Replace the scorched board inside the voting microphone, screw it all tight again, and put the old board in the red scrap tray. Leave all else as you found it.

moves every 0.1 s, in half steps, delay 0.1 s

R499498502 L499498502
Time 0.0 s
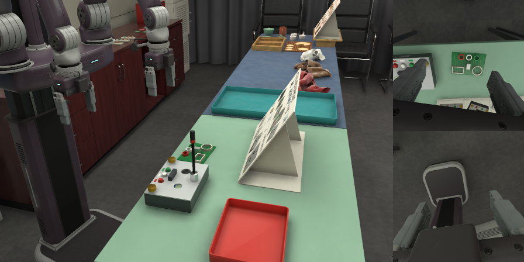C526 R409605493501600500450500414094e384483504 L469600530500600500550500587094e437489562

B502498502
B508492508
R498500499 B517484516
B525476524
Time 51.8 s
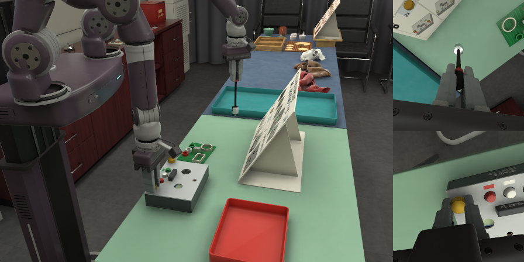C526 R465646457499600500530500595022e457520455 L534606568500600500405500468013e482502556

hold
hold
R501502498
R501504498501502498519
hold
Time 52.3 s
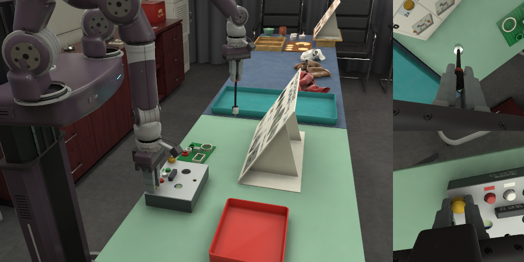C526 R465647457499600500529500596025e457520455 L534606568500600500405500468013e482502556

R496500498
hold
R498496499500508500500
R498482499500540500500
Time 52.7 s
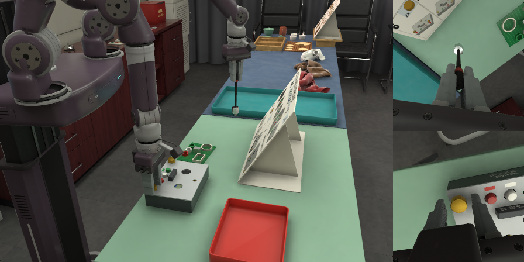C526 R465647457500600501530500595041e456520455 L534606568500600500405500468013e482502556

R497468501498576499500
R500466506498600499500
R501474513500608500500
R502484520500612500500
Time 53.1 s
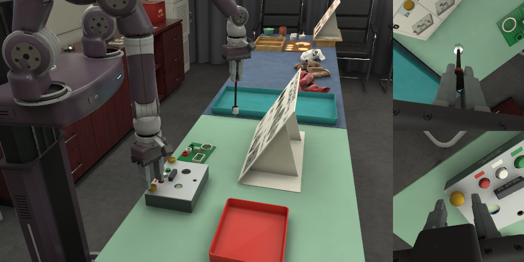C526 R466641458500600500578500562041e456514457 L534606568500600500405500468013e482502556

R504494528499612502500
R506498531500610500500
R508500532500610500500
R508502534500610500500
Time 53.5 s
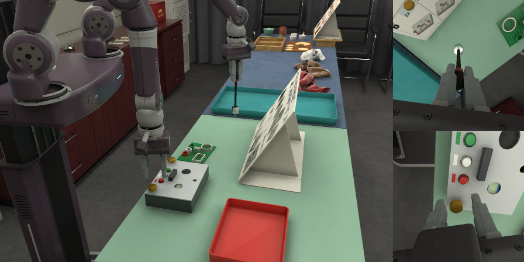C526 R468640465500600500598500483041e459513463 L534606568500600500405500468013e482502556

R506502533500610500500
R506500533501610498500
R508500534501610498500
R508502534500612500500
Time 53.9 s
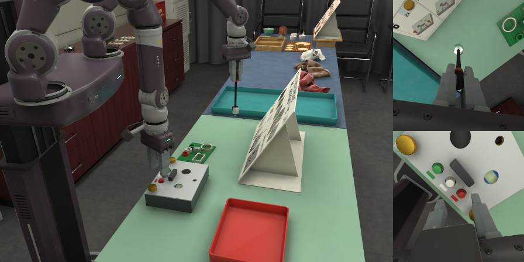C526 R470640472500600500553500415041e461513469 L534606568500600500405500468013e482502556

R506502531500610500500
R506502531501610498500
R506500531501610498500
R505500528501602498500
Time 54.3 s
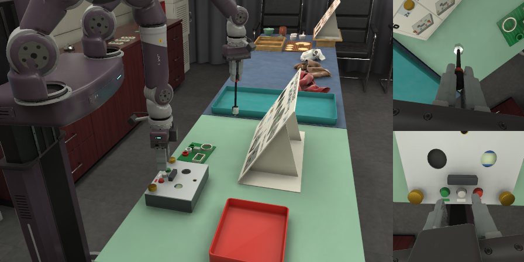C526 R472641480500600500472500404041e463514476 L534606568500600500405500468013e482502556

R504502528500596500500
R507500529500598500500
R510498533500604500500
R511498535499608497500
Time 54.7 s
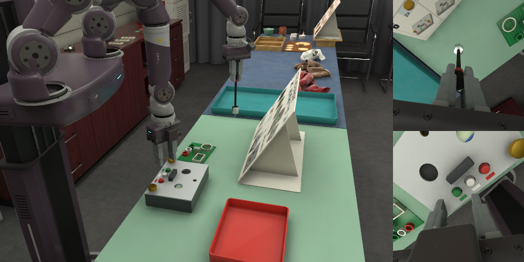C526 R473641486499600500413500450041e466514482 L534606568500600500405500468013e482502556

R509500534499610497500
R508500527500590500500
R506498518502554501500
R504498510501532498500
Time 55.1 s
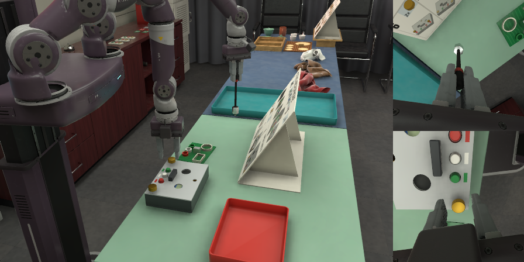C526 R475641493499600500402499519041e468515487 L534606568500600500405500468013e482502556

R503498508501526498500
R501498507500526500500
R501498507500526500500
R500500506500526500500
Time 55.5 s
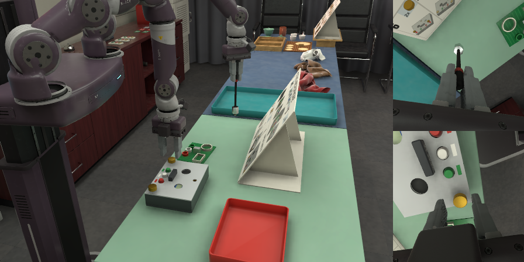C526 R476641494500600500408500539041e468515489 L534606568500600500405500468013e482502556

R500500504500522500500
hold
hold
hold
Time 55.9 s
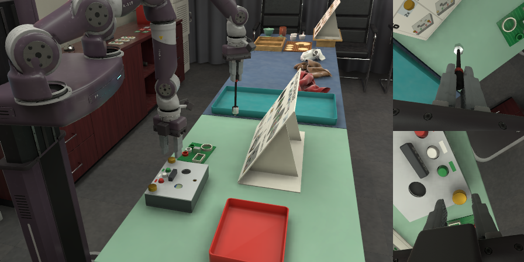C526 R476642495500600501414499550041e468515489 L534606568500600500405500468013e482502556

R496512498
R496524498
R496528498
R496526498
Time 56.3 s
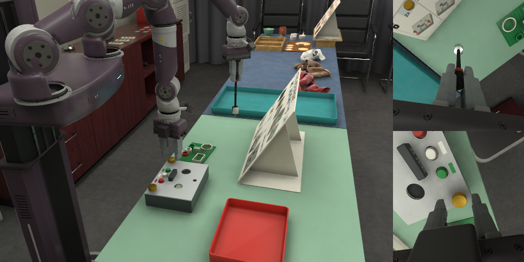C526 R476645495499600500413499550041e469519490 L534606568500600500405500468013e482502556

R496516498
R496502498503500499460
hold
hold
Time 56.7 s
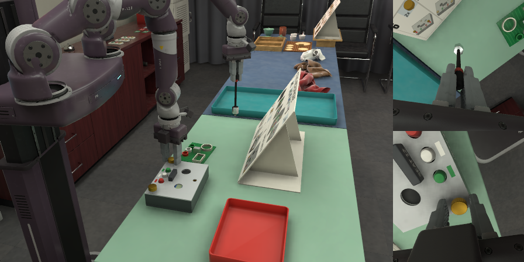C526 R476648496500600501413499550023e468521489 L534606568500600500405500468013e482502556

hold
R498498499501492498500
R498498499501450498500
R498498499501404498500
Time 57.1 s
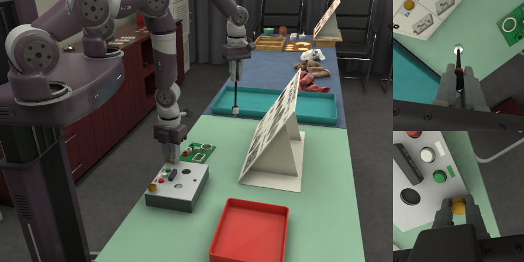C526 R476648496500600501410499544023e468521489 L534606568500600500405500468013e482502556

R497498497501384498500
R497498497501382498500
R497498497501382498500
R497498497503382499500e491502492 Le502500501
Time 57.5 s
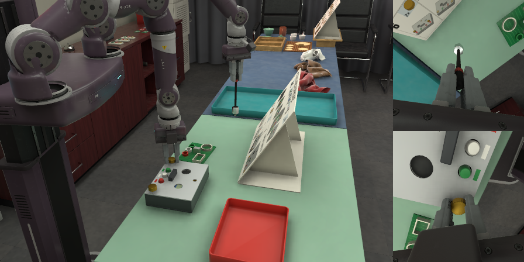C526 R476648496500600500408500461023e468521489 L534606568500600500405500468013e482502556

R497498497503382499500
R497498497503382499500
R497498497501382498500
R497498497503382499500
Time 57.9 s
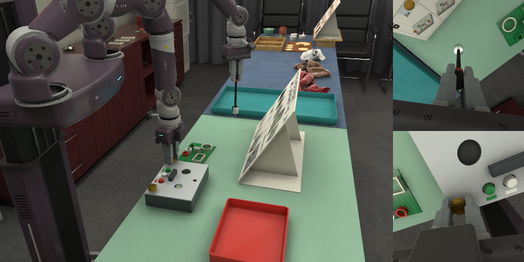C526 R476648496500600501474501404023e465522488 L534606568500600500405500468013e482502556

R497498497502382501500
R497498497502382501500
R497498497502382501500
R497498497502382501500
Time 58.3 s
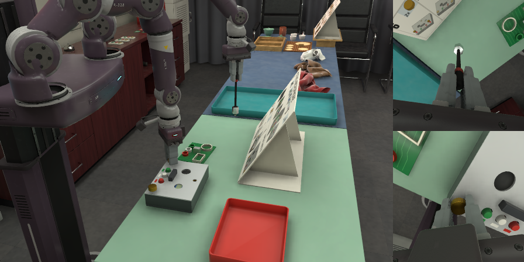C526 R476648496500600501559501419023e464522487 L534606568500600500405500468013e482502556

R498498495500382500500
R498498495500382500500
R498498495500382500500
R498498495502382501500
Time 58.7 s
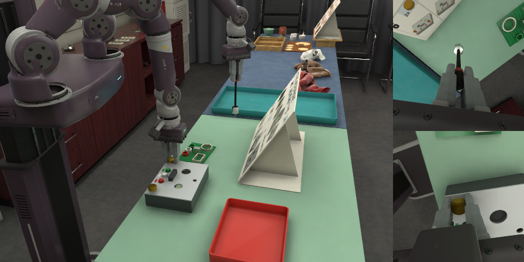C526 R476648496500600501600500495023e463522486 L534606568500600500405500468013e482502556

R498498495502382501500
R498498495501382498500
R498498495501382498500
R498498495501382498500
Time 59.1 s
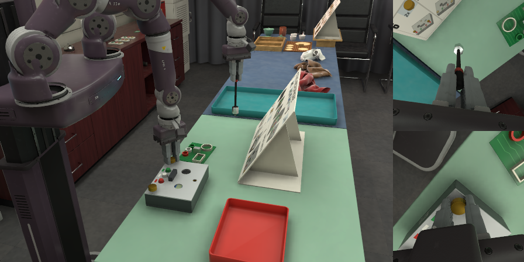C526 R476648496499600501566500575023e462523485 L534606568500600500405500468013e482502556

R500498496501382498500
R500498496503390499500
R500498496503432499500
R500498496503476499500
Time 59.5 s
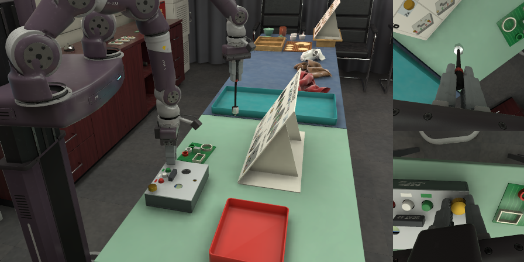C526 R476648496500600500490500599023e462523485 L534606568500600500405500468013e482502556

hold
hold
R499498497500502500517
hold
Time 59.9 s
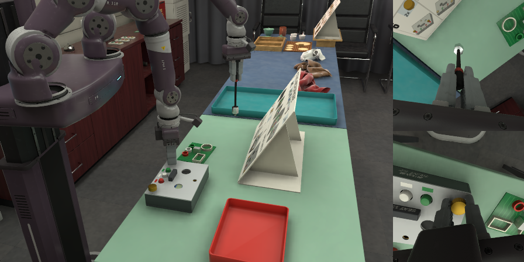C526 R476648496500600501485499599023e462523485 L534606568500600500405500468013e482502556

hold
hold
R496498498500510500500
R496498498500550500500
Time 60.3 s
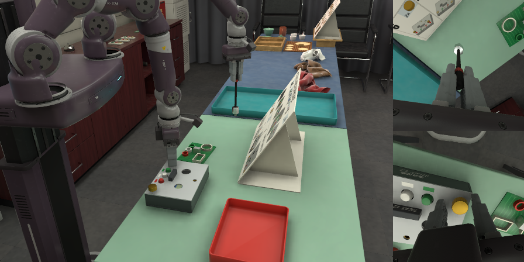C526 R476648496500600501486499599040e462523485 L534606568500600500405500468013e482502556

R498498499500596500500
R498498499500616500500
R499498497498618499500
R499500497498620499500
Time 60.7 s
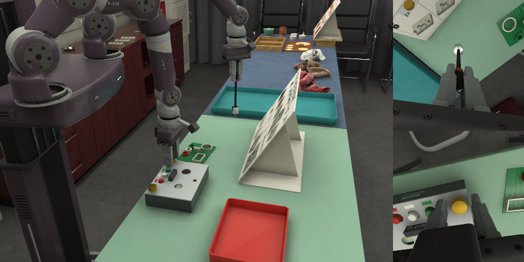C526 R476648495500600501552499585040e463522486 L534606568500600500405500468013e482502556

R498500499500620500500
R496498498499620502500
R496498498499620502500
R498498499500620500500
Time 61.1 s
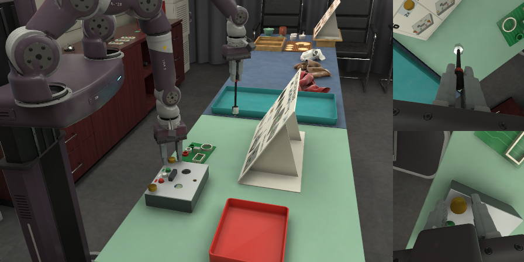C526 R476648495500600501599500512040e464522487 L534606568500600500405500468013e482502556

R498498499498618499500
R498498499497618501500
R498500499499618502500
R499500497500620500500
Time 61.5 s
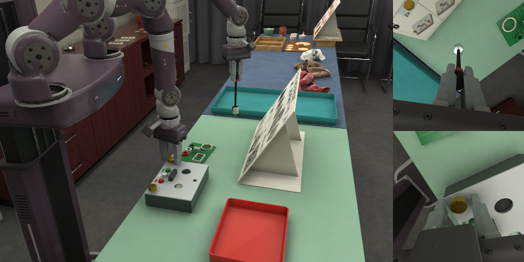C526 R476648496500600501571501430040e467521488 L534606568500600500405500468013e482502556

R499498497498618499500
R496498498500618500500
R498498499500618500500e498500499
R500498500500618500500e499500497
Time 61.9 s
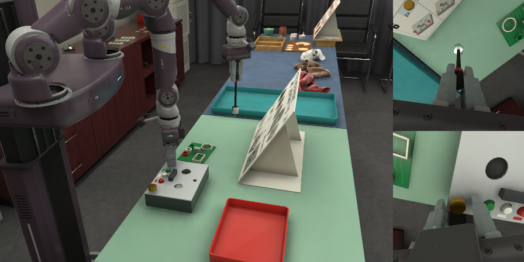C526 R476648495500600501489501401040e467521489 L534606568500600500405500468013e482502556

R498498499499618502500
R498498499499618502500
R498498499500618500500
R498500499498618499500
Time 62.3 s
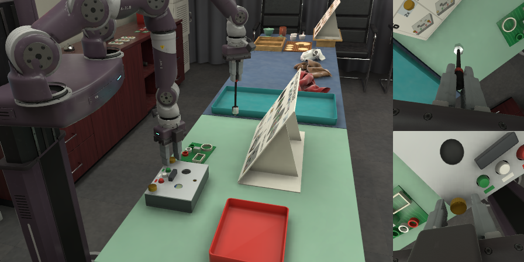C526 R476648495499600501416500446040e468521489 L534606568500600500405500468013e482502556

R498498499498610499460
R496498498500568500500
hold
R498498499500502500500
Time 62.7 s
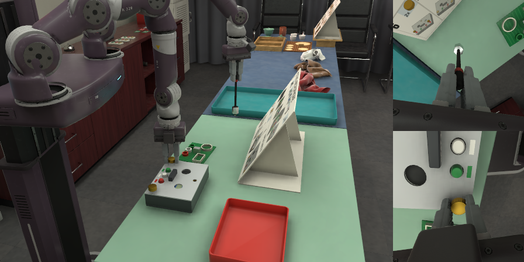C526 R476648495500600500400500507023e468521489 L534606568500600500405500468013e482502556

R498498499500492500500
R498498499501450498500
R498498499503404499500
R497498497503384499500
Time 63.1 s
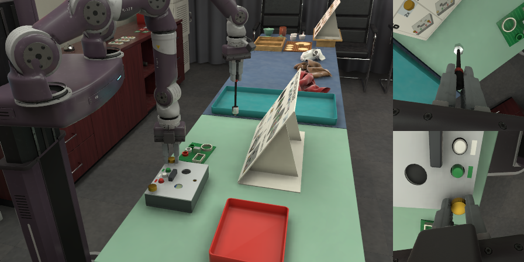C526 R476648495500600500402500482023e468521490 L534606568500600500405500468013e482502556

R497498497503380499500
R497498497501380498500
R497498497501382498500
R497498497500380500500
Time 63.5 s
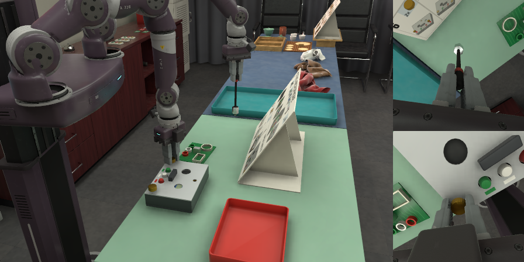C526 R476648496500600500452500412023e468521489 L534606568500600500405500468013e482502556

R497498497502380501500
R497498497502380501500
R497498497502380501500
R497498497502380501500
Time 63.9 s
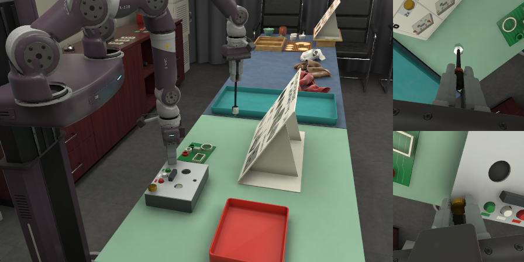C526 R476648496500600500539500408023e467521489 L534606568500600500405500468013e482502556

R497498497502382501500
R497498497502380501500
R498498495502380501500
R498498495502382501500
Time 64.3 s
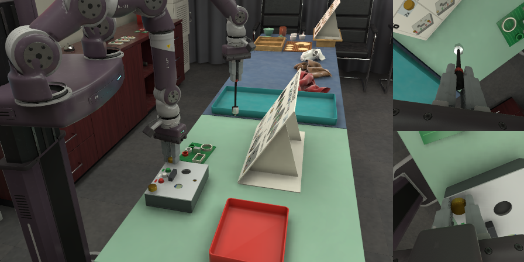C526 R476648496501600500596499473023e467521489 L534606568500600500405500468013e482502556

R498498495502382501500
R500498496502380501500
R500498496502380501500
R500498496500382500500
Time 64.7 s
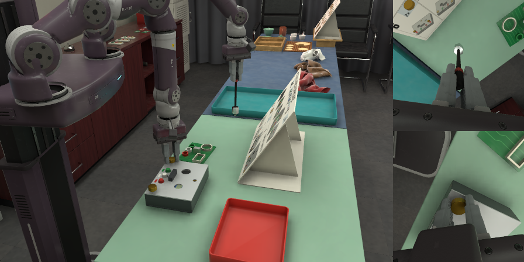C526 R476648496500600501581499558023e469521490 L534606568500600500405500468013e482502556

R500498496500382500500e497500501
R500498496501380498500
R500498496501388498500e500500500
R500498496501430498500e431518453
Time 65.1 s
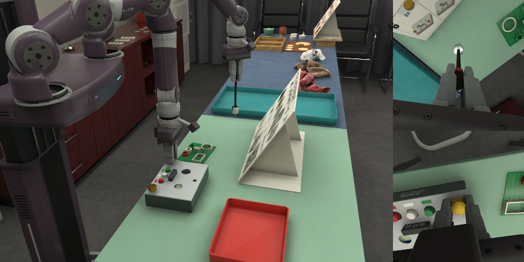C526 R475648496499600501506499600023e469521490 L534606568500600500405500468013e482502556

Re431518453
Re431518453
Re431518453
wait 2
R499498497500490500517
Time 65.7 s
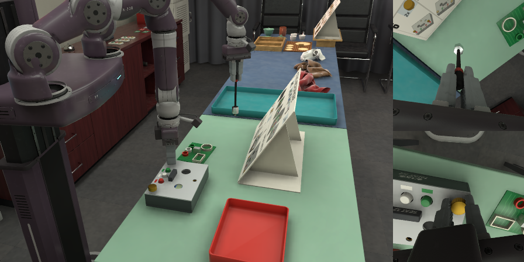C526 R475648496499600501490499599023e469521490 L534606568500600500405500468013e482502556

hold
hold
hold
R498500499501510498500
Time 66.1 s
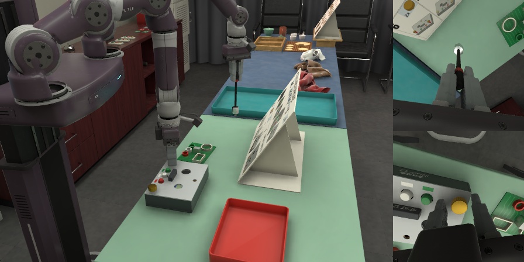C526 R476648496499600501485499599040e469521490 L534606568500600500405500468013e482502556

R496500498500550500500
R497498497500594500500
R497498497500616500500
R496498498500620500500
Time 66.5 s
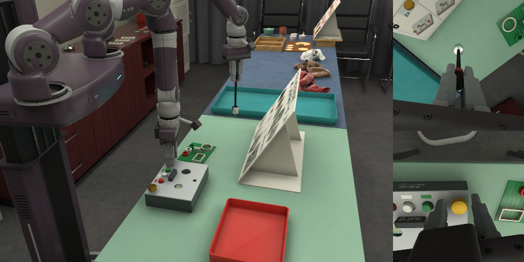C526 R476648496499600501533499594040e469521490 L534606568500600500405500468013e482502556

R494500498499618502500
R494500498497618501500
R496500498497618501500
R496498498500618500500
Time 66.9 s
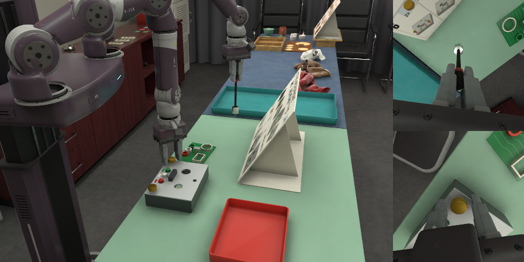C526 R476648496500600501594500533040e469521490 L534606568500600500405500468013e482502556

R495500496500616500500
R497500497499618502500
R497498497499618502500
R496498498500618500500
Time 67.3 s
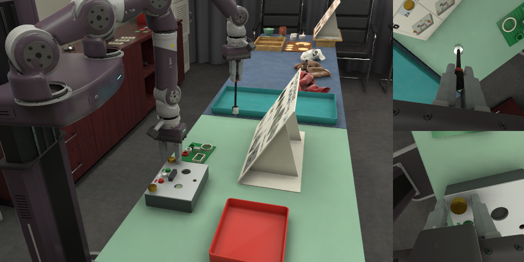C526 R476648496500600500585500447040e469521491 L534606568500600500405500468013e482502556

R496498498500618500500
R498498499502618501500e506500500
R500498500502618501500e509500499
R498498499502616501500e509500499
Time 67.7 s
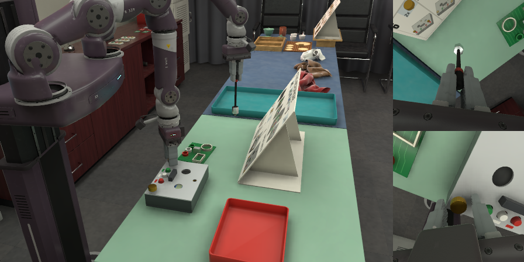C526 R476648495500600499511499401040e469521491 L534606568500600500405500468013e482502556

R498498499503618499500e508500501
R497500497501628498500e508500501
R497500497498642499500
R497500497498650499500
